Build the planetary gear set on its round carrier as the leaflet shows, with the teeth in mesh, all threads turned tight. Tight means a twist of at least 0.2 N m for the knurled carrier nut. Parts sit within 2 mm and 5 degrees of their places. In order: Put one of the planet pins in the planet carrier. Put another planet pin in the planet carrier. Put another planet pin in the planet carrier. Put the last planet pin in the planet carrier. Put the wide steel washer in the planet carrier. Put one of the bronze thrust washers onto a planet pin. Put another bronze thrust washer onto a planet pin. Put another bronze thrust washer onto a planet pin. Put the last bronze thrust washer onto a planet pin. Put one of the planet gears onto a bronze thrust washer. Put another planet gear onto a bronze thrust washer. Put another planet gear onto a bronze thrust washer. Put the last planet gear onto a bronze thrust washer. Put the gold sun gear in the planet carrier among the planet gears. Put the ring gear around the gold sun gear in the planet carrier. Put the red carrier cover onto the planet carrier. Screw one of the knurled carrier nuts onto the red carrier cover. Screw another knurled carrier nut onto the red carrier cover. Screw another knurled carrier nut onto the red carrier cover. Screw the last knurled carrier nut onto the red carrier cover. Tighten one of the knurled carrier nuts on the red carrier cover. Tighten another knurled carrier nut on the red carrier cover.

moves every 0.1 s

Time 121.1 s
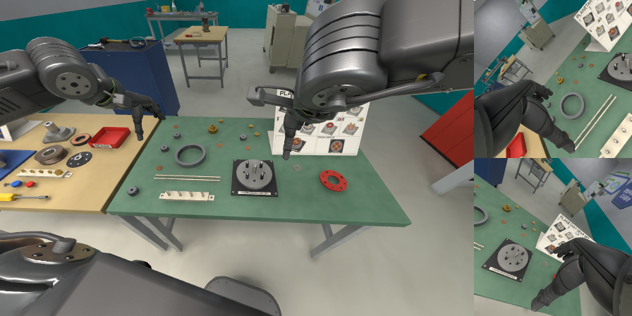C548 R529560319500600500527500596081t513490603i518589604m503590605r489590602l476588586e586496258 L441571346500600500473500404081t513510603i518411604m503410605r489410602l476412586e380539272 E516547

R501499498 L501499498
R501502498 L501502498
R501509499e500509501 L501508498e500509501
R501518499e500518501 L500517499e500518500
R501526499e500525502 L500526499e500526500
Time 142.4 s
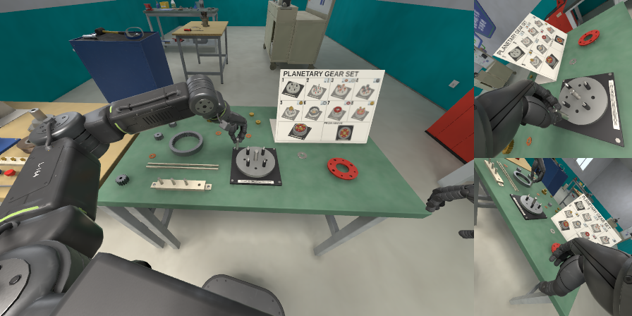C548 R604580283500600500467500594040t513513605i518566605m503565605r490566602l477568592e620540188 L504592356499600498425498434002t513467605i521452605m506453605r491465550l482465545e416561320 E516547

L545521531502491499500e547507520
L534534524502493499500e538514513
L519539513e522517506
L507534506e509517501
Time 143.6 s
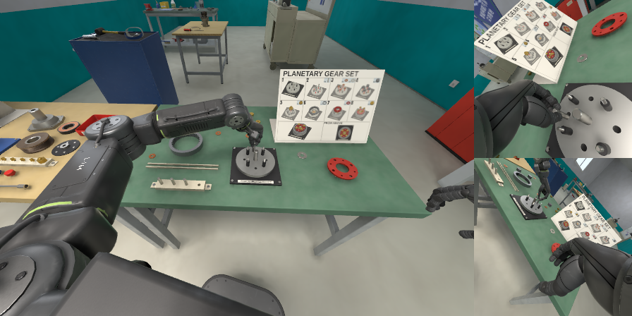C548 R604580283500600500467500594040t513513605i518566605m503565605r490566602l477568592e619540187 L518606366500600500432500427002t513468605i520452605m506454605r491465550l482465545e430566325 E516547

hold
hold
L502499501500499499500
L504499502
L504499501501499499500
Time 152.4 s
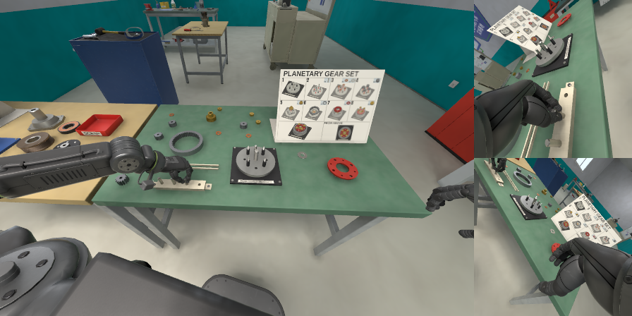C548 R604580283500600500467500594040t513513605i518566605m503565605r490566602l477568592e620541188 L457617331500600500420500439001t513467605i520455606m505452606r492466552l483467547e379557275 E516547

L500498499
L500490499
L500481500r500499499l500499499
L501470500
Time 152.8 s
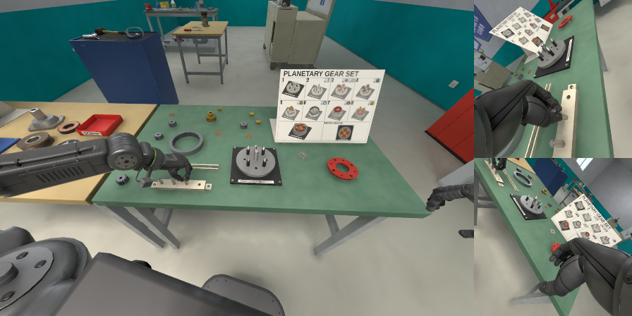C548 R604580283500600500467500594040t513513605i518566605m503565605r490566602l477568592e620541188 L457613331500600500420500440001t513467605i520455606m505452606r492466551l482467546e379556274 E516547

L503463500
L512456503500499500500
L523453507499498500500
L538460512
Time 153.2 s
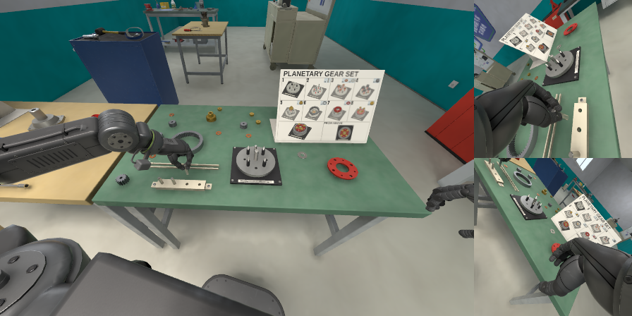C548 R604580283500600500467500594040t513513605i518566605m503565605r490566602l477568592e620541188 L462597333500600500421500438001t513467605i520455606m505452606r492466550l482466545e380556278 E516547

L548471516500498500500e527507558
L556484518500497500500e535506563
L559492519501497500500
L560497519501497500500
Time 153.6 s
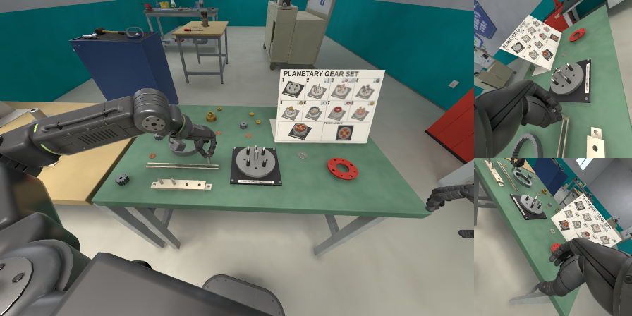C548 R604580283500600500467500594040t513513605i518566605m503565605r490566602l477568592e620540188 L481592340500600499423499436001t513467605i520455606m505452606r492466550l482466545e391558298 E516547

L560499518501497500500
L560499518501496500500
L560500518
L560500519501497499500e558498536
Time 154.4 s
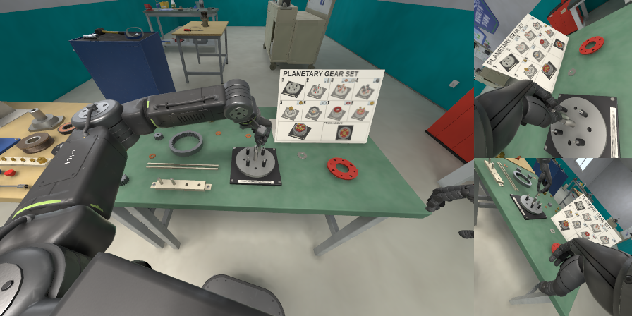C548 R604580283500600500467500594040t513513605i518566605m503565605r490566602l477568592e619540188 L523594353499600499428499430001t513467605i520455606m505452606r492466550l482466545e430558326 E516547

L533535511
L517537506
L506532502
L499520500
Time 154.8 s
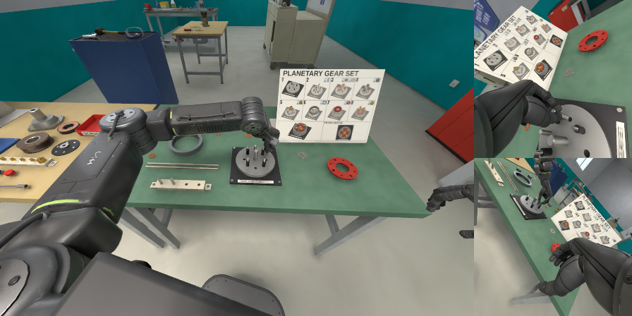C548 R604580283500600500467500594040t513513605i518566605m503565605r490566602l477568592e619540187 L530605355500600499429499429001t513467605i520455606m505452606r492466550l482466545e438563327 E516547

hold
hold
hold
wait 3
Lt500493498m500506497r500499499
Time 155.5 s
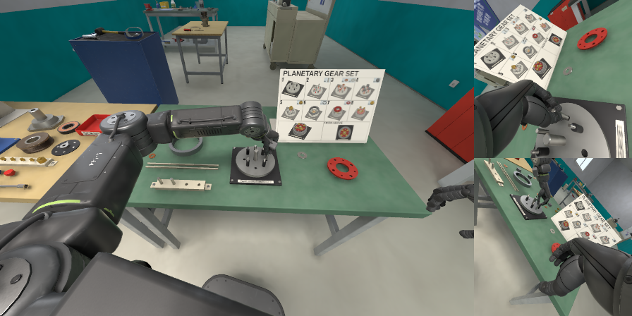C548 R604580283500600500467500594040t513513605i518566605m503565605r490566602l477568592e619540187 L530607355500600500429500429001t513467605i520455606m505452606r492466550l482466545e438564327 E516547

L498499500
hold
hold
hold
L499500499501500499500
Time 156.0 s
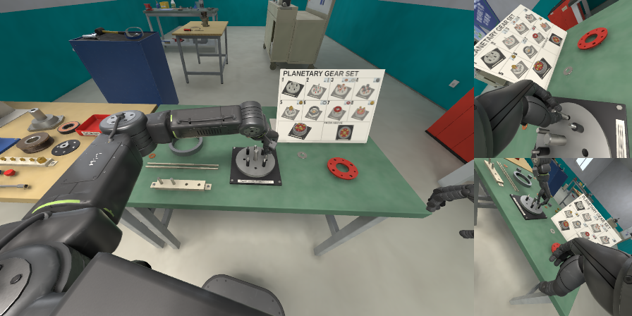C548 R604580283500600500467500594040t513513605i518566605m503565605r490566602l477568592e619540187 L530606356500600500429500429002t513468605i520455606m505452606r492465550l482466545e438564327 E516547

L499502498503500499500
L499504498503500499500
L499505498
L499506499
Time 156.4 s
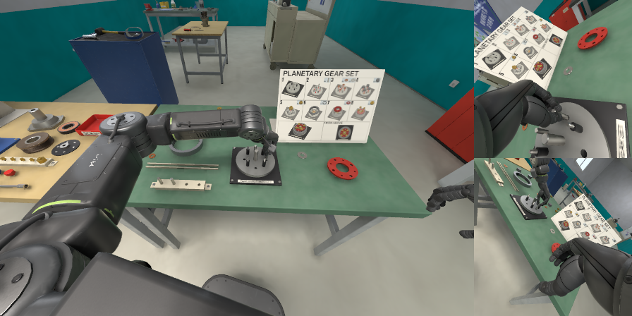C548 R604580283500600500467500594040t513513605i518566605m503565605r490566602l477568592e619540188 L530608355501600502429502430002t513468605i520455606m505452606r492465550l482466545e437565327 E516547

L499506499
L499506499
L499505499
L499504499
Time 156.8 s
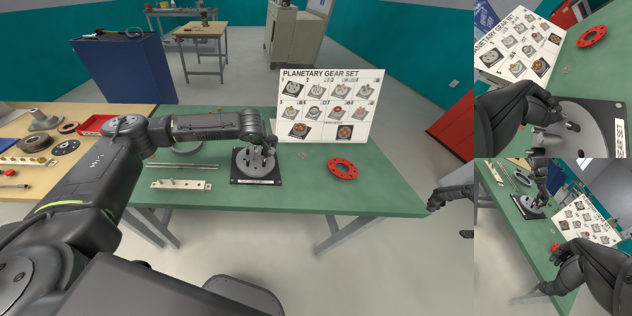C548 R604580283500600500467500594040t513513605i518566605m503565605r490566602l477568592e619540187 L530610355501600502429502429002t513468605i520455606m505452606r492465550l482466545e437567327 E516547

hold
hold
hold
Lt500494498m500504498
Lt500498500i500501500m500501500
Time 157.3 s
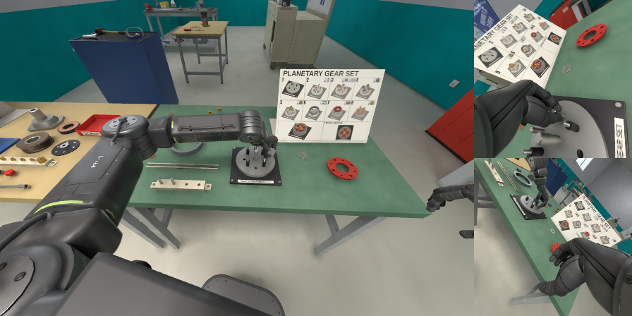C548 R604580283500600500467500594040t513513605i518566605m503565605r490566602l477568592e619540187 L530611355501600502429502430002t513468605i520455606m506452606r492465550l482466545e437567327 E516547

Lt500501500i500499500m500499500
Lt500501500i500498500m500499500
Lt500502500i500498500m500498500
Lt500503500i500497500m500498500
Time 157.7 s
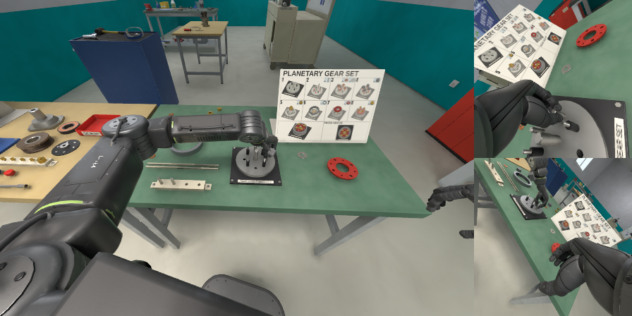C548 R604580283500600500467500594040t513513605i518566605m503565605r490566602l477568592e619540188 L530611355501600502429502430005t513470605i520453606m506450606r492465550l482466545e437567327 E516547

Lt500506500i500492500m500494500r500500501l500500501
Lt500505499i500494499m500495499
L499500500t500503499m500498499r500500502l500500502
Ll500500502
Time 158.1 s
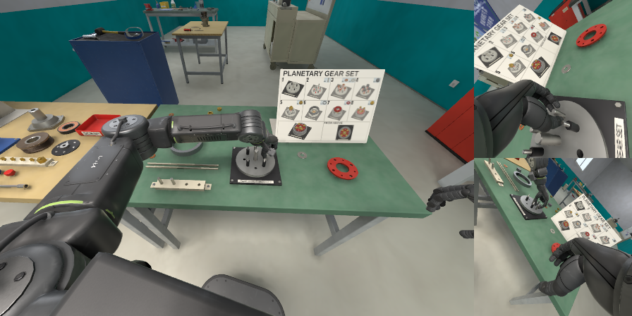C548 R604580283500600500467500594040t513513605i518566605m503565605r490566602l477568592e619540188 L530611355501600502429502430016t513475605i520447605m506445605r492465551l482466546e437567327 E516547

Lr500500502l500500502
Lm500501500
Lr500500502l500500501
Ll500500501
hold
Lr500501501l500500501
L499498499
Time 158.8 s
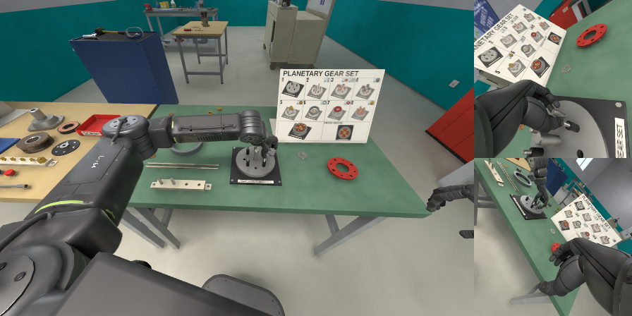C548 R604580283500600500467500594040t513513605i518566605m503565605r490566602l477568592e619540188 L530611355501600502429502430015t513475604i520447605m506447605r492465554l482467549e437567327 E516547

L499490499
L498481499r500501501l501501501
L497472499
L492468497t500502500i499498500m500498500r500500501e493483500
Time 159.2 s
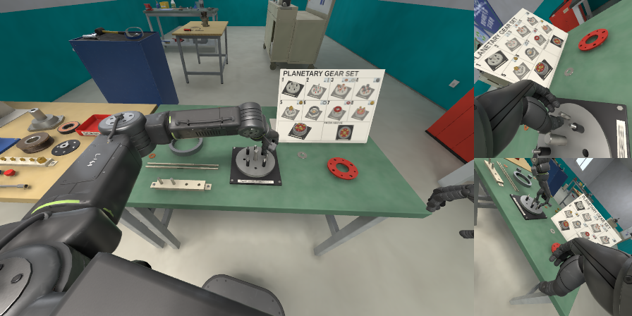C548 R604580283500600500467500594040t513513605i518566605m503565605r490566602l477568592e619540187 L529604355501600503429503429015t513475604i520447605m506447605r492467555l482467550e437565327 E516547

L476474493e478485496
L459483488499499500500e461490490
Re501503502 L445492485e449495484
L439497483498499501500
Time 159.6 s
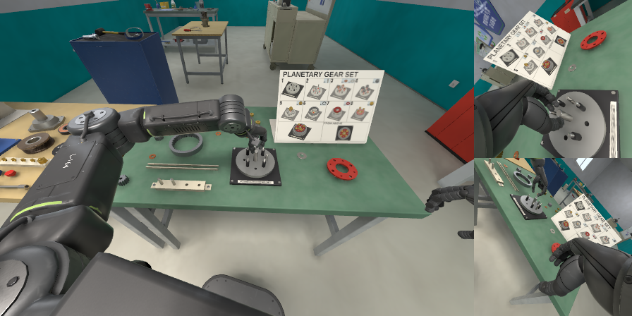C548 R604580283500600500467500594040t513513605i518566605m503565605r490566602l477568592e619540187 L516599351501600502430503429019t513477604i519445605m506445605r492466556l482467550e426561324 E516547

L438500482498499501500
L438500482498499501500
L438500482498499501500
L438500482
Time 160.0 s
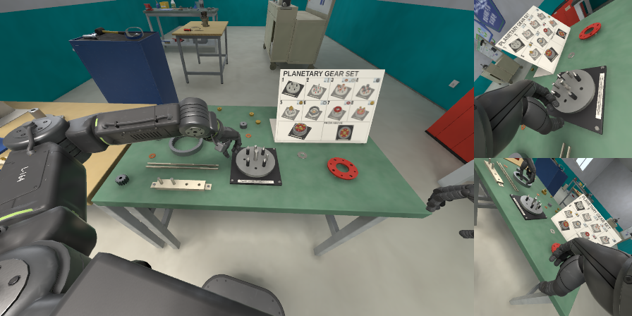C548 R604580283500600500467500594040t513513605i518566605m503565605r490566602l477568592e619540188 L494598345501600501431501428019t513477604i519445605m506445605r492466556l482467550e406560313 E516547

L438500482499499501500
L438500482
L437500482
L438500482499499500500
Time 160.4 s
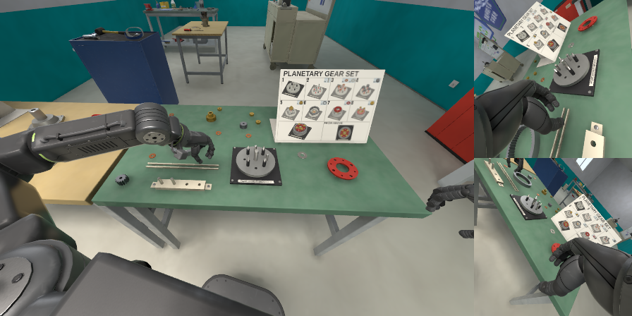C548 R604580283500600500467500594040t513513605i518566605m503565605r490566602l477568592e620540188 L473598339500600501431501427019t513477604i519445605m506445605r492466556l482467550e389559296 E516547

L438500482
L439501483
L442506484
L448511485500499501500
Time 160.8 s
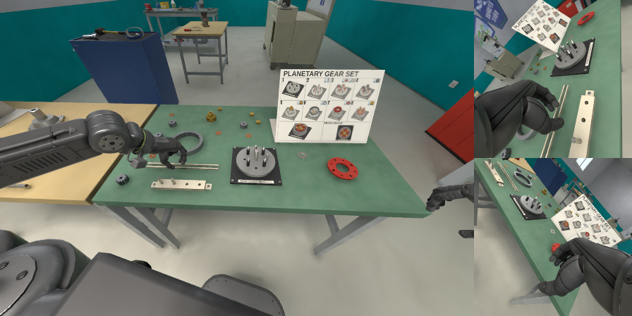C548 R604580283500600500467500594040t513513605i518566605m503565605r490566602l477568592e620540188 L452600334501600500432501427019t513477604i519445605m506445605r492466556l482467550e378555273 E516547

L465517489e492497464
L482520494
L494515498
hold
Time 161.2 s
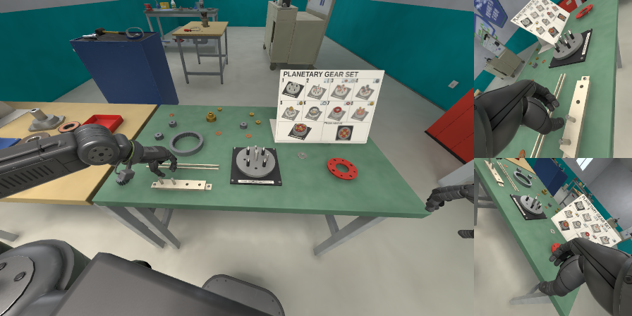C548 R604580283500600500467500594040t513513605i518566605m503565605r490566602l477568592e620540188 L445606332500600501432500426019t513477604i519445605m506445605r492466556l482467550e376555263 E516547

hold
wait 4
L501500500
hold
hold
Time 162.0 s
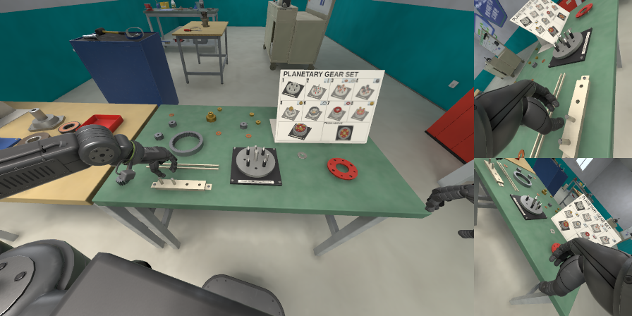C548 R604580283500600500467500594040t513513605i518566605m503565605r490566602l477568592e620540188 L445606332500600500432500426019t513477604i519445605m506445605r492466556l482467550e376555263 E516547

hold
L500508499
L500516498
L500520498
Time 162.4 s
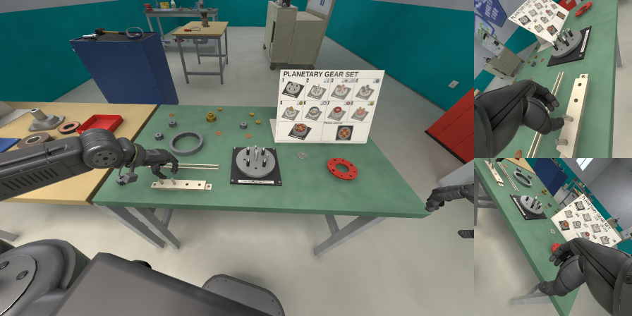C548 R604580283500600500467500594040t513513605i518566605m503565605r490566602l477568592e620540188 L445610332500600500432500426019t513477604i519445605m506445605r492466556l482467550e376555264 E516547

L499520498
L500518499
L500516499
L500511499500500500500
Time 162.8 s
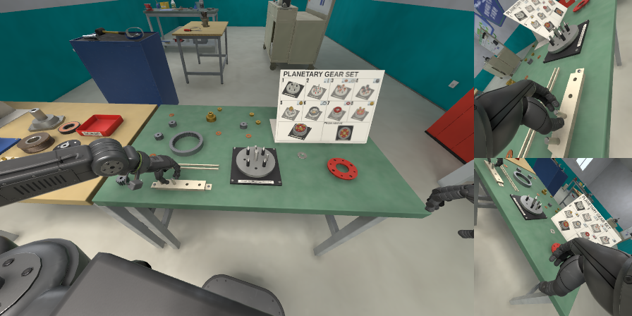C548 R604580283500600500467500594040t513513605i518566605m503565605r490566602l477568592e620540188 L445616332500600500432500426019t513477604i519445605m506445605r492466556l482467550e376555265 E516547

hold
hold
Lt500497500i500501500m500503500
Lt500495500i500504500m500505500
hold
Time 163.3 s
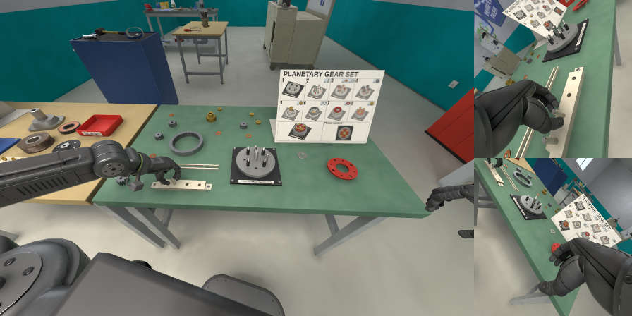C548 R604580283500600500467500594040t513513605i518566605m503565605r490566602l477568592e620540188 L445617332500600500432500426015t513475604i519446605m506447605r492466556l482467550e377555266 E516547

Lt500496500i500504500m500505500
Lt500496500i500504500m500505500
Lt500496500i500504500m500505500
Lt500496500i500504500m500505500
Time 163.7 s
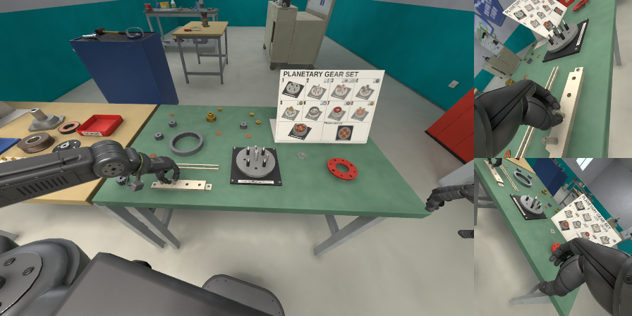C548 R604580283500600500467500594040t513513605i518566605m503565605r490566602l477568592e620540188 L445617332500600500432500426006t513470605i520451605m506452606r492466556l482467550e377555265 E516547

Lt500501500i500504500m500501500
Lt500499499i500502500m500502499
Lt500494498i500501499m499503498r500500499l500500499
Lt500492498r500500497l500500498
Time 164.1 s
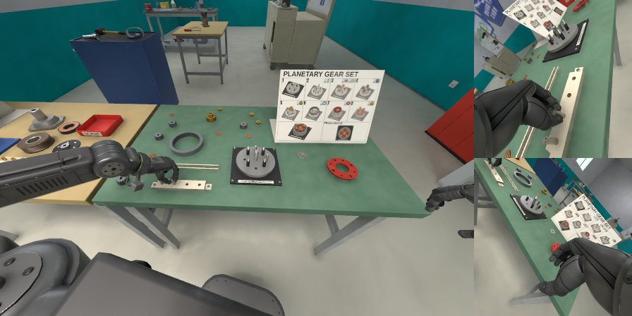C548 R604580283500600500467500594040t513513605i518566605m503565605r490566602l477568592e620540188 L445617332500600500432500426004t513471604i520453605m506454605r492466556l482467550e377555265 E516547

Lt500494498
Lt500496499l500500498
Li499503499r500500498l500500498
hold
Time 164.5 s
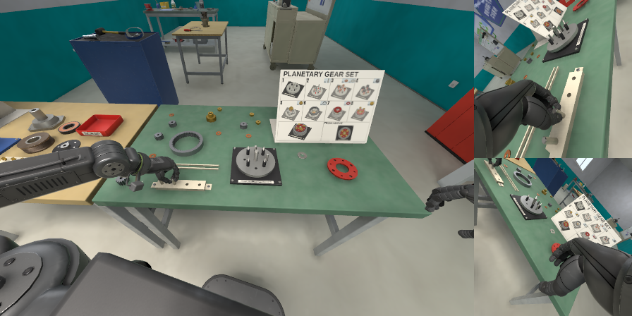C548 R604580283500600500467500594040t513513605i518566605m503565605r490566602l477568592e620540188 L445617332500600500432500426003t513468604i520451605m505455605r492466553l482467548e377555265 E516547

hold
L500490500
L500481500
L500470500
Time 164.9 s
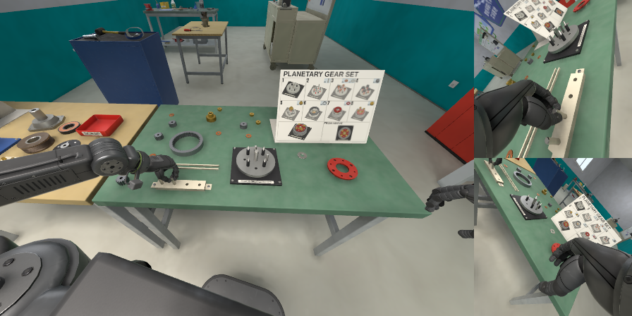C548 R604580283500600500467500594040t513513605i518566605m503565605r490566602l477568592e620540188 L445614332500600500432500426003t513469604i520452605m505455605r492466552l482467547e376555265 E516547

L503464500
L512457501
L523454503500499500500t500496499m501501500r499499499l500499499
L537460506t500495499
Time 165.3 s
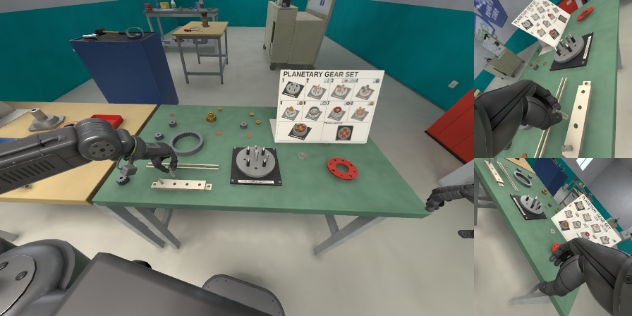C548 R604580283500600500467500594040t513513605i518566605m503565605r490566602l477568592e620540188 L449600333500600500433500426003t513469604i520452605m505455605r492466551l482467547e377555267 E516547

L548470509500498500500i499504499
L556483510m500502499r500499499l500499499
L559491511500498499500t500495498
L561496511500498499500e536504565
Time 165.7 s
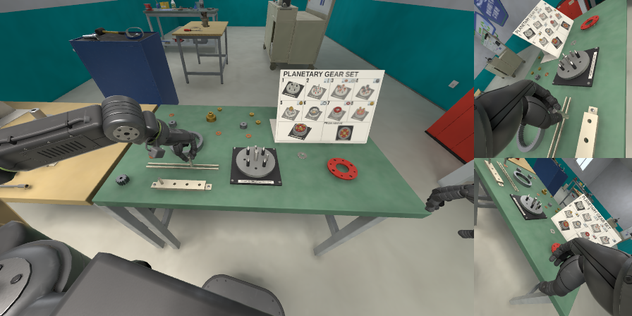C548 R604580283500600500467500594040t513513605i518566605m503565605r490566602l477568592e620540188 L467592336500600500434500425003t513468605i520452605m506454605r491465550l482466546e384557287 E516547

Re501503500 L561498510500498499500e542502563
L561499510501498500500e547501558
L561500509501498500500e551501553
Re500501501 L561500510501498500500e554492547
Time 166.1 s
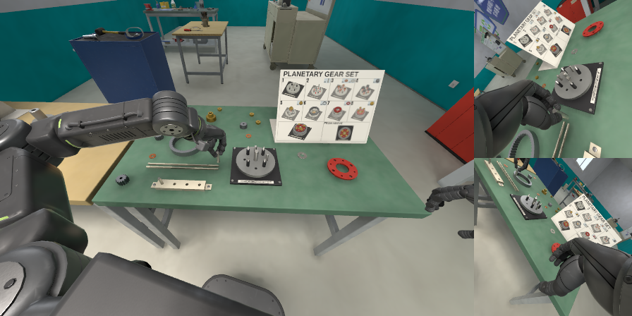C548 R604580283500600500467500594040t513513605i518566605m503565605r490566602l477568592e620541188 L489592340500600499436499423003t513469604i520452605m506455605r492465550l482466545e400557308 E516547

L561501510501498499500e555483540
L560503510501498499500e556481534
L557509510501498499500e556483528
L546522508e545495520
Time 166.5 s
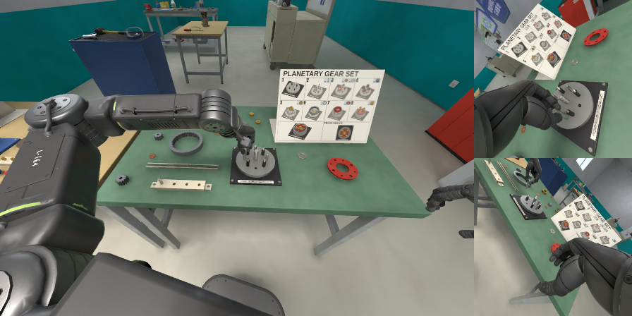C548 R604580283500600500467500594040t513513605i518566605m503565605r490566602l477568592e620540188 L510593344500600499438499421003t513469604i520452605m506455605r492465550l482466545e420551322 E516547

Re501501502 L532534506e533507513
L516537503
L505530501
L499519500
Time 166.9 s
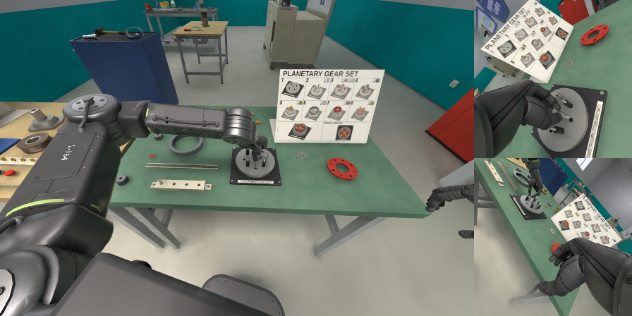C548 R604580283500600500467500594040t513513605i518566605m503565605r490566602l477568592e619541188 L519605345500600500439500421003t513469604i520452605m506455605r492465550l482466545e428555325 E516547

L498509499500499500500
Lt500496499m500501500
hold
Lr500500501
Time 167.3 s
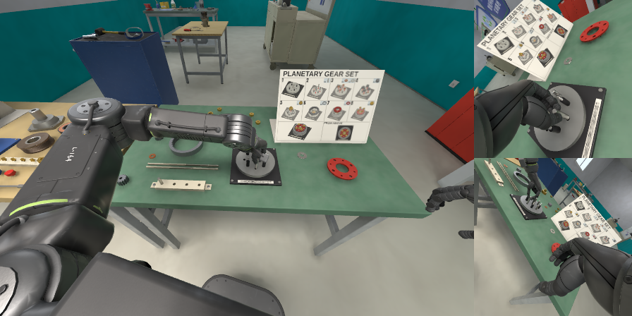C548 R604580283500600500467500594040t513513605i518566605m503565605r490566602l477568592e620541188 L519607345500600500439500420003t513469604i520452605m506454606r492465550l482466545e429556325 E516547

Li500503499l501501501
hold
L498499500
hold
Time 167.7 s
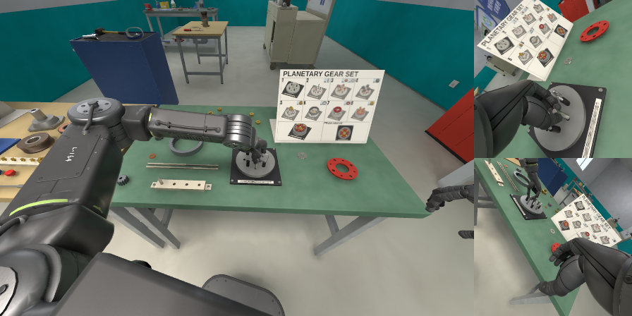C548 R604580283500600500467500594040t513513605i518566605m503565605r490566602l477568592e620541188 L519607345500600500439500420003t513469604i520452605m506454606r492465551l482467546e429556325 E516547

L498499500
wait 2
L498500499501500500500
L498502499503500500500
L498503500
